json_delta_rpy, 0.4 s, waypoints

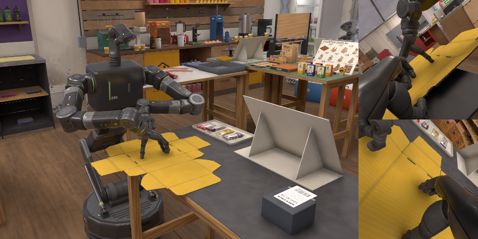R 570 -54 15, 2 3 -100, 0 100 3, 96, tips 14 -10 123, 21 104 125, 4 105 125, -13 105 122, -28 103 103. L 423 -23 33, 53 -20 -82, -77 29 -57, 27, tips 16 -18 106, 16 -76 107, 6 -43 74, -10 -40 66, -21 -39 60. Base. Camera 1794 -678 643, -80 50 -32, 53 84 -2

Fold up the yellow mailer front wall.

{"right": {"position": {"x": -2.7, "y": -0.9, "z": -17.1}, "rotation": {"roll": -1.7, "pitch": 1.1, "yaw": -0.1}, "thumb": {"thumb_x": 3.4, "thumb_y": 4.0, "thumb_z": 1.0}, "index": {"index_x": 0.0, "index_y": 1.0, "index_z": -0.3}, "middle": {"middle_x": -1.1, "middle_y": 2.0, "middle_z": 1.1}, "little": {"little_x": 0.0, "little_y": 0.2, "little_z": 0.3}}, "left": {"position": {"x": 28.6, "y": 0.1, "z": 32.1}, "rotation": {"roll": 1.2, "pitch": 2.9, "yaw": 0.3}, "grip": 0.26, "thumb": {"thumb_x": -1.3, "thumb_y": -2.4, "thumb_z": -1.4}, "index": {"index_x": 0.0, "index_y": -0.1, "index_z": 0.0}, "middle": {"middle_x": 0.0, "middle_y": 0.0, "middle_z": -0.6}, "ring": {"ring_x": 0.0, "ring_y": -0.1, "ring_z": -0.8}, "little": {"little_x": 0.2, "little_y": 0.0, "little_z": 0.1}}}
